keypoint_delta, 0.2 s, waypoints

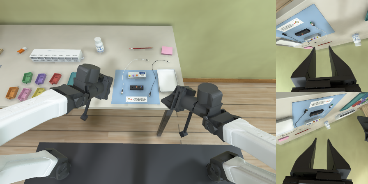R 121 547 301, -59 41 69, -77 -53 -34, 26. L -153 554 357, 24 66 71, -92 -9 38, 32. Camera 691, 0 84 54, 100 0 0

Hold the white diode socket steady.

R484498525492515484495508490 L518498527494523476485519485
